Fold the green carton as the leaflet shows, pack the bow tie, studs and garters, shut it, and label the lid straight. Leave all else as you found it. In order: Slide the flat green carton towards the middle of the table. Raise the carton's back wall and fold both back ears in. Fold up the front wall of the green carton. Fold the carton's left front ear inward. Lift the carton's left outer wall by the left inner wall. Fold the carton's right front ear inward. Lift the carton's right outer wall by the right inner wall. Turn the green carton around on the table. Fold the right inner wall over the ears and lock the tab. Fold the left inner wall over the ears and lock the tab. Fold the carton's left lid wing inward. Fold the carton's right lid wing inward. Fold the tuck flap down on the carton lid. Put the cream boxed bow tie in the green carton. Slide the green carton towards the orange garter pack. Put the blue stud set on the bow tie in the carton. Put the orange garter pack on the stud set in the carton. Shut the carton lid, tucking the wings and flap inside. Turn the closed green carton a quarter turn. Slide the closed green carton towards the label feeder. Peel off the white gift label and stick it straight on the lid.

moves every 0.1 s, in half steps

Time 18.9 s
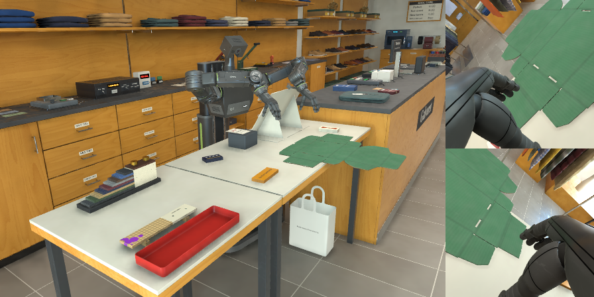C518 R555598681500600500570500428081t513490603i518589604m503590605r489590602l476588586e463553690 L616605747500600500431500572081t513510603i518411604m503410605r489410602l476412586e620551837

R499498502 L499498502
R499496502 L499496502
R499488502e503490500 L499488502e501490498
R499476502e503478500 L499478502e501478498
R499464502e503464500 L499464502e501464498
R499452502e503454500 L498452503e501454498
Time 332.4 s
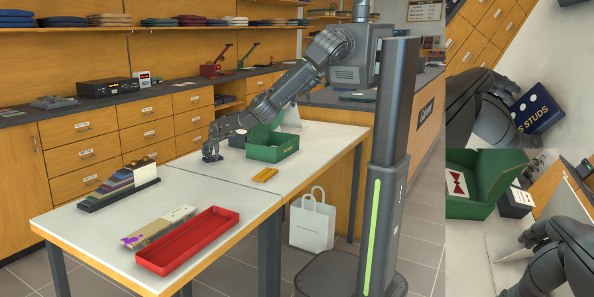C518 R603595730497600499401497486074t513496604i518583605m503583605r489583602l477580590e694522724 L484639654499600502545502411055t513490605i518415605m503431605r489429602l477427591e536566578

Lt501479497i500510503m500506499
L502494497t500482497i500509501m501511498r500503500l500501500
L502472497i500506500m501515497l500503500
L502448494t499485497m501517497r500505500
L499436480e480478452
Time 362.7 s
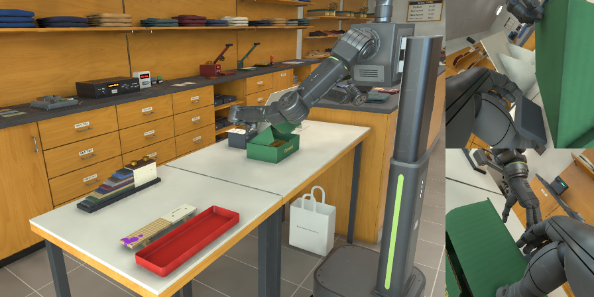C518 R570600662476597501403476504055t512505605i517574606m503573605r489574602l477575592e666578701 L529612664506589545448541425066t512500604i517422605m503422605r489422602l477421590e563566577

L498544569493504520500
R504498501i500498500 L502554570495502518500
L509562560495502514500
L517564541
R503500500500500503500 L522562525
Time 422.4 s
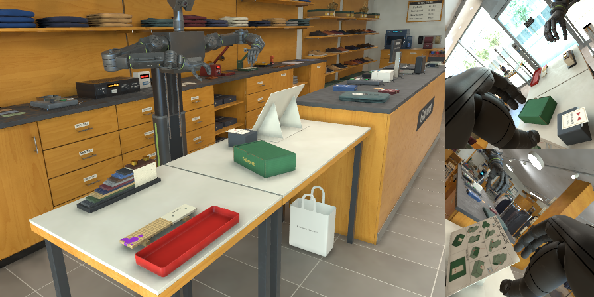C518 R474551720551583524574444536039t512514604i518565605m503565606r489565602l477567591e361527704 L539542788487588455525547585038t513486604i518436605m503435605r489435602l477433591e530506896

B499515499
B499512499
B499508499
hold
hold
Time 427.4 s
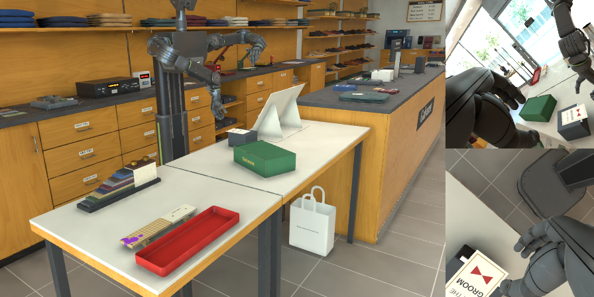C518 R496604727561566456448575541039t512514604i518565605m503565606r489565602l477567591e431522702 L542542791487588455525547585038t513486604i518436605m503435605r489435602l477433591e534505900

R504494483
R500498493494500498500
R498498499
hold
hold
hold
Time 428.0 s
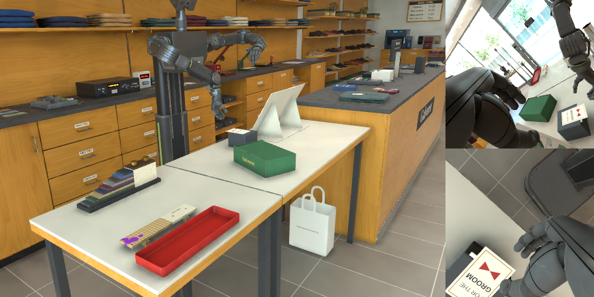C518 R496604726562563453449578538039t512514604i518565605m503565606r489565602l477567591e432521702 L542542791487588455525547585038t513486604i518436605m503435605r489435602l477433591e534505900

hold
hold
R494498501
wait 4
Rt500499501i500502501
Rt500493501i500509501m500505500r500493498l500498500
Rt500484501i501514501m501514501r501480487l502483496
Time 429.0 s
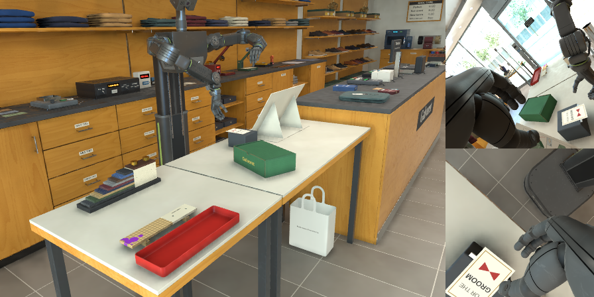C518 R496604726562563453449578538046t512510605i518570606m503567606r489561601l477565591e431521702 L542542791487588455525547585038t513486604i518436605m503435605r489435602l477433591e534505900

Rt501479499i502520499m501521500r502469467l505469482
Rt501482498i502514499m502520500r502477461l505469464
Ri501510498m501513499r501488470l503483466
Rr501498486l500496476
Rl500501491
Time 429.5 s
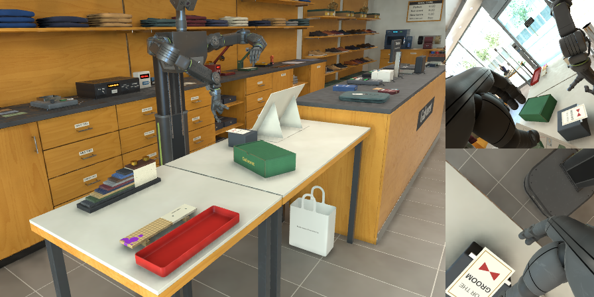C518 R496604726562563453449578538081t513490603i520589604m505590606r492533559l482532553e431521702 L542542791487588455525547585038t513486604i518436605m503435605r489435602l477433591e534505900

Rt499504501i500499500m500499499r500501496l500501496
R497514500500500497500t500511501i500493501m500493500
R498534503496500495500t500516501i500488501m500488500l500500499
R498554506496500492500t500513500i500491499m500488500r500500499
R498562506494500491500t500511500i500495499m500488500
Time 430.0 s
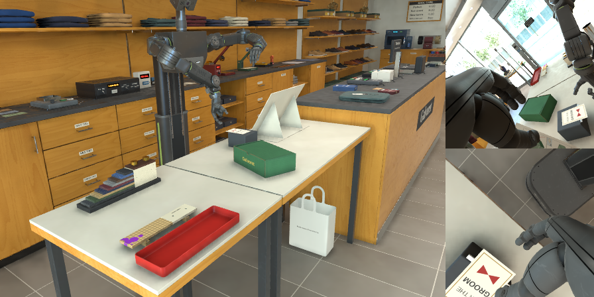C518 R496609726564561452451579536059t513505604i519576606m505578605r492534556l482533550e432524702 L542542791487588455525547585038t513486604i518436605m503435605r489435602l477433591e534505900

R498566506492500490500t500507500i500494499m500488500e508550513
R498564506492500490500t500508500i500489500m500488500e511548515
R500558503494500491500t500506500m500495500e511542515
R506548499i500496500m500495500
R511538491498500496500t499500500m500499500
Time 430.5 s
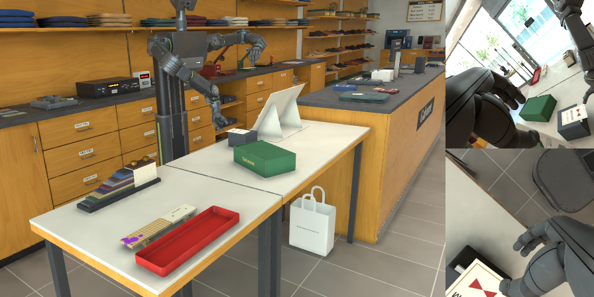C518 R497620727567555450456583533040t513514604i519566605m505566605r492534556l482533550e434533705 L542542791487588455525547585038t513486604i518436605m503435605r489435602l477433591e534505900

R516528487t500504499i500498499m500496499r500500499l500500499
R515516489t500501500i500497500m500499500l501500500
R509508491t500504500m500497500
Rt500499500m500501500l500500501
Rt500499500m500501500
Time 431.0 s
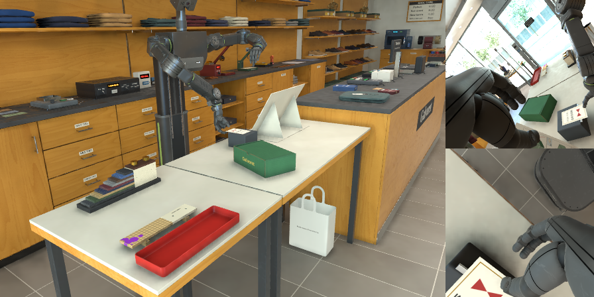C518 R500624725567555450456584533035t513516604i519563606m505564605r492534555l482533550e435536706 L542542791487588455525547585038t513486604i518436605m503435605r489435602l477433591e534505900

Rm500501500
R497498500
hold
Rr500500501
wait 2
R510500490t500504500i500496500m500496500
R523500482t500505500i500495500m500495500
R534500473i500494500m500495500
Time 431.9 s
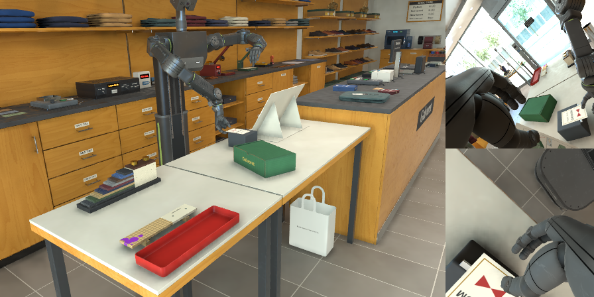C518 R501624724567555450456584533031t513517604i519560606m505561605r492534556l482533550e436536707 L542542791487588455525547585038t513486604i518436605m503435605r489435602l477433591e534505900

R537500472t500504500i500494500m500495500
R527500480t500503500i500494500m500495500
Rt500503500i500494500m500495500
Rt500504500i500494500m500495500
R498498499t500504500i500494500m500495500
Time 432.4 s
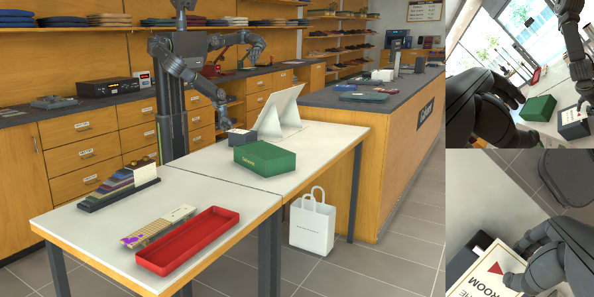C518 R506624720567555450456584533016t513523604i519551606m505553605r492534556l482533550e438535708 L542542791487588455525547585038t513486604i518436605m503435605r489435602l477433591e534505900

Rt500504500i500494500m500495500
Rt500504500i500494500m500495500
Rt500504500i500494500m500495500
Rt500504500i500495499m500495500
Rt500504500m500495500
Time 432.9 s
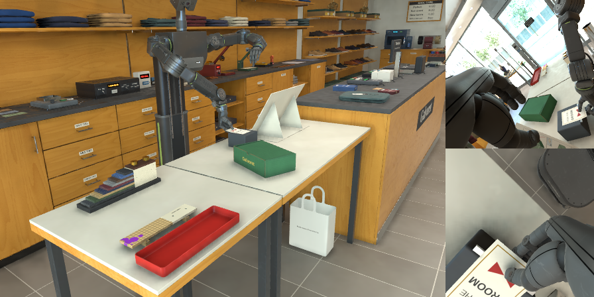C518 R506624720567555450456584533004t513528604i520543606m505546605r492534556l482533550e438535708 L542542791487588455525547585038t513486604i518436605m503435605r489435602l477433591e534505900

Rm500495500
Rt500505498i500497499m500498498r500500499l501500499
R497496500t501510496i499494498m500497497r500500497l501500498
R498484499t501514494i498492497m500497496e502484497
R498470499502500501500m500497498l501500498
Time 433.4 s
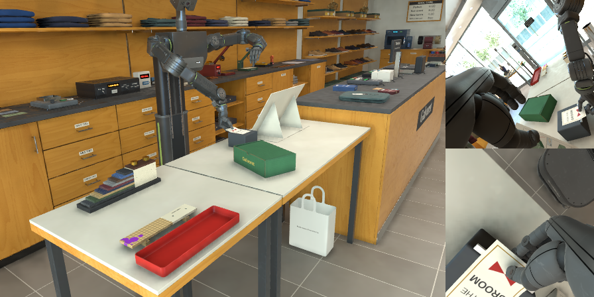C518 R507623720567555450457584533000t513531603i520540605m505541603r492534553l482533549e438535708 L542542791487588455525547585038t513486604i518436605m503435605r489435602l477433591e534505900

R500456497r500500498l500500498
R500446497502500504500t501512496m499497499r500500498
R498438499r500500498l500500498
R498430499502500504500m500496498r500500498
R500426497502500504500i498493497r500500498l501501498e498448489
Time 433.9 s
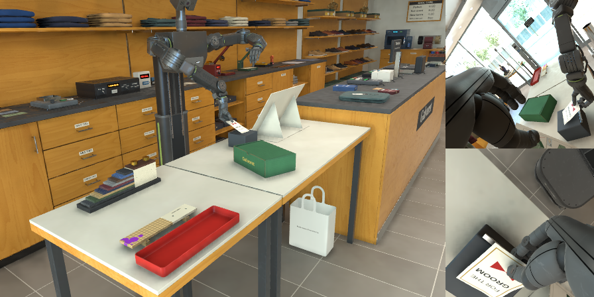C518 R507613720566556450455583534000t513532603i520540605m505542604r492534551l482533546e437528705 L542542791487588455525547585038t513486604i518436605m503435605r489435602l477433591e534505900

R501424498504500505500
R501422498504500505500m499495497r500500498l500500498
R500426497504500505500
R498444499
hold
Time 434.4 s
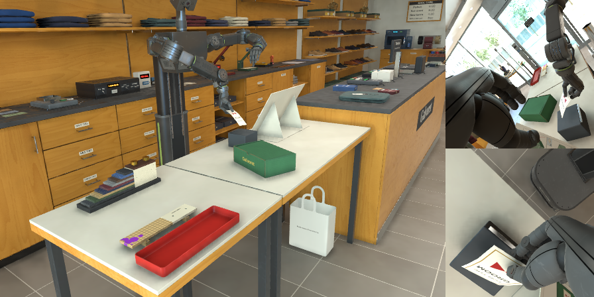C518 R507599719564560452452580536000t513532604i521539604m505542603r492533549l482533544e436518703 L542542791487588455525547585038t513486604i518436605m503435605r489435602l477433591e534505900

Rt502512496r500501499l500501499
hold
hold
hold
Rt503512496r499501499l500501500
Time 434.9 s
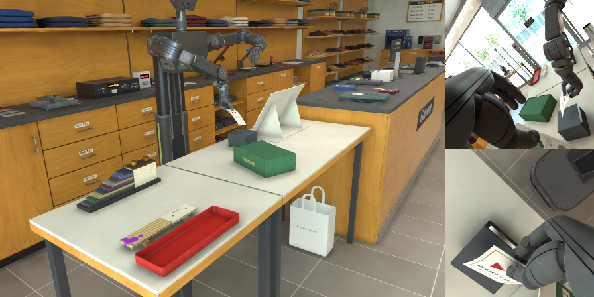C518 R507598719564560452452580536000t513532604i521539604m505542603r492534548l482534543e435517703 L542542791487588455525547585038t513486604i518436605m503435605r489435602l477433591e534505900

B502499500
B508497498
B516494496
B525491494
B533488493
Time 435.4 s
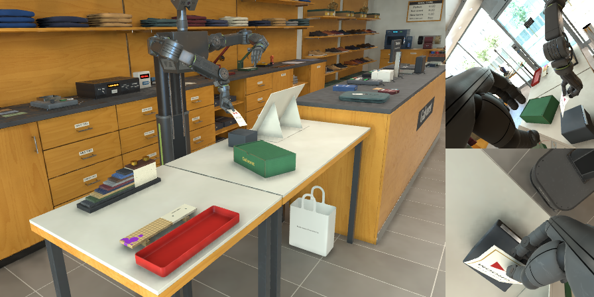C518 R509597711563560451452580536000t513532604i521539604m505542603r491535547l482535543e437517697 L544542783486588455526547584038t513486604i518436605m503435605r489435602l477433591e538506893

B541486491
B547484490
B551482489
B554480488
Ri496493497r500501500 B556479487
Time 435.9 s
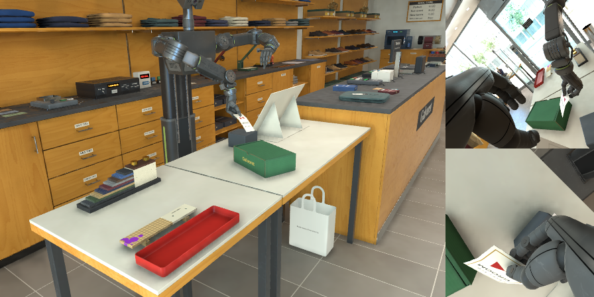C518 R516598687561560449454580538000t513532604i521539604m505542603r491535547l482535543e443517674 L554542757484588456529547583038t513486604i518436605m503435605r489435602l477433591e551506866

B557479487
B556480488
B553481488
B549482489
B544484490
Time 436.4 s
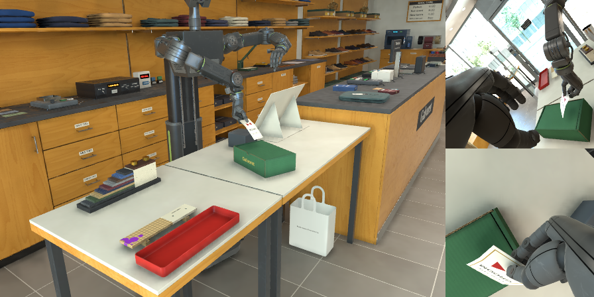C518 R523598653559560446455580541000t513532604i519539605m505542603r491536547l482535543e449517646 L564542721482588457533547582038t513486604i518436605m503435605r489435602l477433591e565505833

B538486492
B531489493
B523492495
B514495497
B506498499
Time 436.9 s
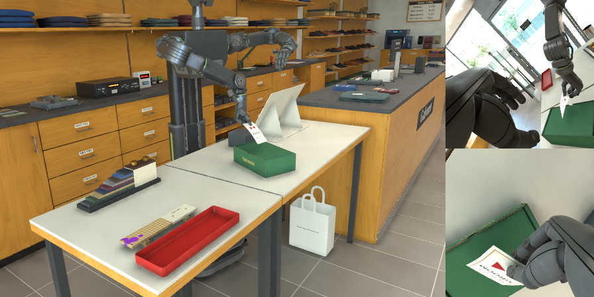C518 R525598638558560445456580541000t513532604i519539605m505542603r491536547l482535543e452517631 L568542705482588457534547582038t513486604i518436605m503435605r489435602l477433591e572505816

hold
hold
hold
hold
hold
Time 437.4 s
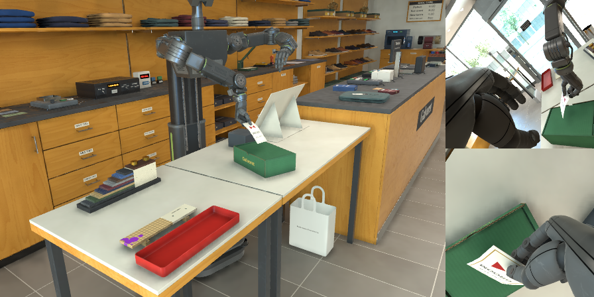C518 R525598639558560445456580541000t513532604i519539605m505542603r491536547l482535543e452517631 L568542707482588457534547581038t513486604i518436605m503435605r489435602l477433591e572505816

hold
hold
hold
R498500496501486496500 L476502478506496499500
R499504487503472492500 L463506455508490499500e526628460
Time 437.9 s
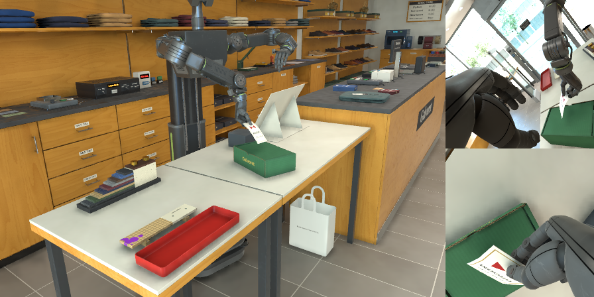C518 R526598639560560447456580540000t513532604i519539605m505541603r491536547l482535543e452517631 L566543705482589458534546582038t513486604i518436605m503435605r489435602l477433591e573507815

R501506481505460489500 L453506431511484498500
R502506480504456488500 L455504422511478498500
R502504480505454486500 L450502418511478498500
R501504481505454486500 L450502421511480498500
R501506481505454486500 L460500442508486499500
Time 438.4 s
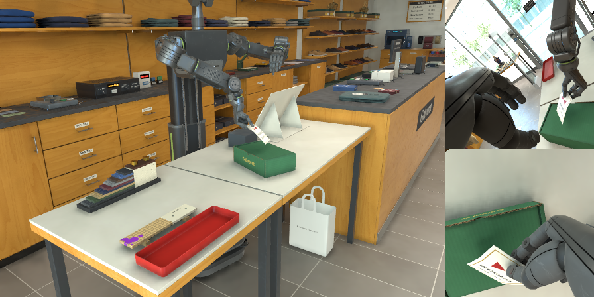C518 R527599636576556467452582530000t513532604i519539605m505541603r491536547l482535543e445518629 L558544692486592463525539589038t513486604i518436605m503435605r489435602l477433591e579534799

R501506481504454488500
R502506480504454488500 L488498489501496498500
R503504482504452488500e482504497
R504504481505452486500
R504506481505454486500
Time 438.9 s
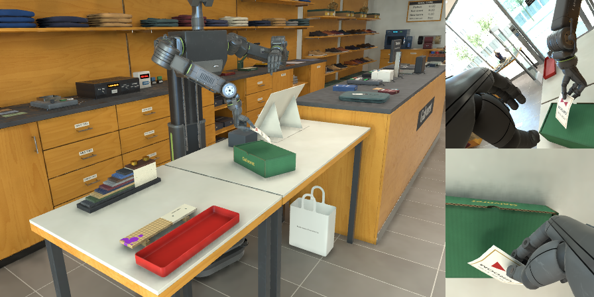C518 R528600633587550498451586516000t513532604i519539605m505541603r491536547l482535543e440519628 L556544688488593465522537590038t513486604i518436605m503435605r489435602l477433591e580537793

R505506479505454486500
R507506480504454488500
R507506480504452488500
R507506480504452488500
R507506480505454486500
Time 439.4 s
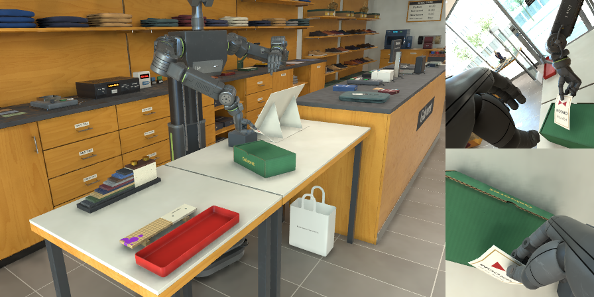C518 R530601630587543524454589506000t513532604i519539605m505541603r491536547l482535543e437526629 L556544688488593465522537590038t513486604i518436605m503435605r489435602l477433591e580537793

R507506480505454486500
R510510475504460488500
R513516470502466490500
R519526462501478491500
R523532457501488496500
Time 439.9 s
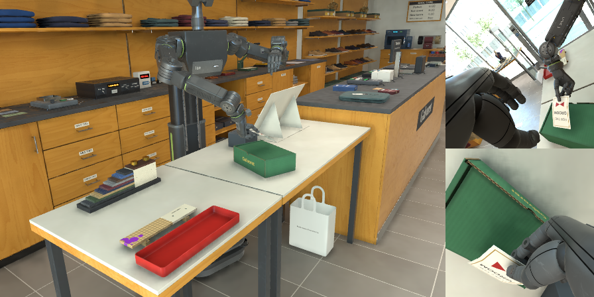C518 R533605624580535548461592497000t513532604i519539605m505541603r491536547l482535543e442535632 L556544688488593465522537590038t513486604i518436605m503435605r489435602l477433591e580537793

R517526465
hold
hold
R498500499
hold
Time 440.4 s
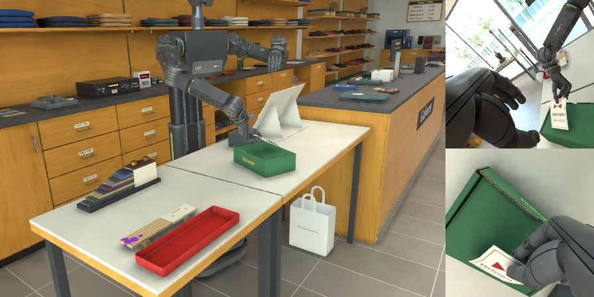C518 R535607620580535549462592496000t513532604i519539605m505541603r491536547l482535543e448538634 L556544688488593465522537590038t513486604i518436605m503435605r489435602l477433591e580537793

hold
L498502499
L497512490504496505500
L494530477509490511500e502516470
L489556456515484520500e502526448
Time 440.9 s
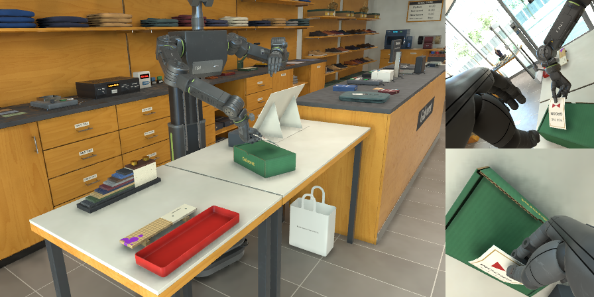C518 R535607620580535549462592496000t513532604i519539605m505541603r491536547l482535543e448538634 L555547686486593467518536592038t513486604i518436605m503435605r489435602l477433591e580539791

L480586435523478526500e503534426
L464614416531474529500e501540401
L446640403538470526500e497538378
L428658401542468520500e492532362
L416666404543468508500e485522350
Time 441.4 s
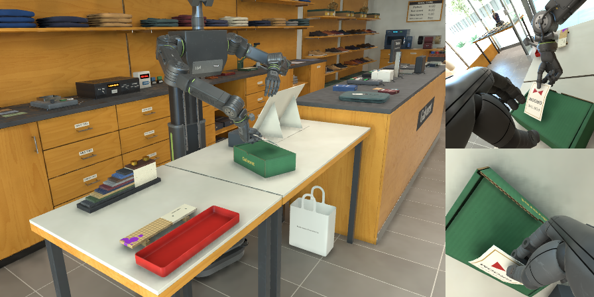C518 R535607620580535549461592496000t513532604i519539605m505541603r491536547l482535543e448538634 L548568671474595482498518598038t513486604i518436605m503435605r489435602l477433591e580546773

L412668413541468494500e479510346
L420658426533470481500e472496348
L435642440523474470500e467488359
L454618451513478465500e465478375
L473594462505484465500e468476397
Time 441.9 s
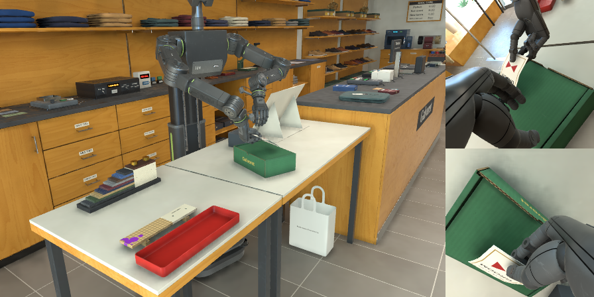C518 R535607620580535549462592496000t513532604i519539605m505541603r491536547l482535543e448538634 L534601656487599500478497598038t513486604i518436605m503435605r489435602l477433591e575546745

L488566472500488468500e471476419
L497542483497494476500e481482447
L499520492e489488470
Ri498494497 L500508497
hold
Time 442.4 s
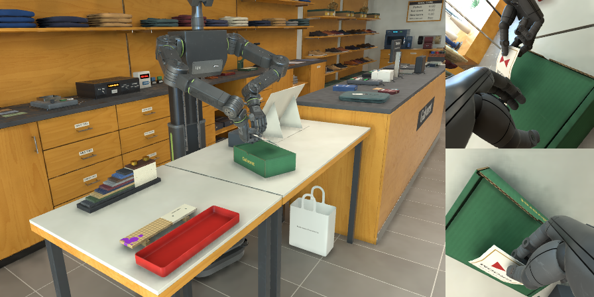C518 R535607620580535549462592496000t513532604i519540605m505541603r491536547l482535543e448538634 L533608652500600499474501597038t513486604i518436605m503435605r489435602l477433591e572542734

hold
hold
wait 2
L499498504
hold
hold
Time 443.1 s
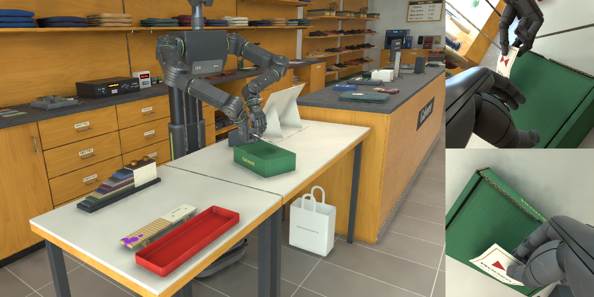C518 R535607620580535549462592496000t513532604i519540605m505541603r491536547l482535543e448538634 L533608653500600499475501597038t513486604i518436605m503435605r489435602l477433591e572542734

L500498503
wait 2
R499510502495500497500 L508502496
R499522502487500494500 L515504489
R499530502483498496500 L521508483500498497500
R497532500483498500500 L524508480
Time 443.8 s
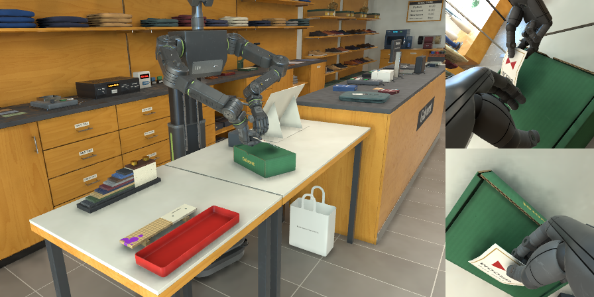C518 R535610620580536548464593492000t513532604i519540605m505541603r491536547l482535543e447539634 L535609651500600499475501597038t513486604i518436605m503435605r489435602l477433591e571542734

R496530499481500509500 L525510481
R493528500483500517500t502511496m500495498 L525508481
R493526500482500522500 L518506488
R493524500483500525500
R496518499489500519500
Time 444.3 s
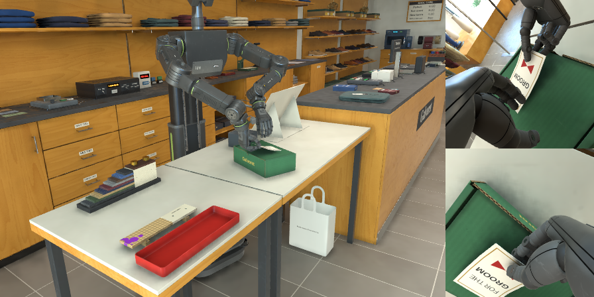C518 R533617619575550543453586481000t513532604i519540605m505541604r491536547l482535543e451539635 L539611647501600499474501596038t513486604i518436605m503435605r489435602l477433591e571542732

R497508500
R499502502497500505500 L499498502
R498498503
R498498503
hold
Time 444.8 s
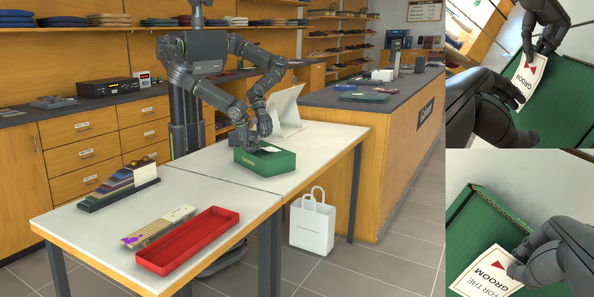C518 R533618619573554542450584479000t513532604i519540605m506541604r491536547l482535543e453538635 L539611647501600499474501596038t513486604i518436605m503435605r489435602l477433591e570543732

hold
hold
Rm499494497
R499498504
hold
hold
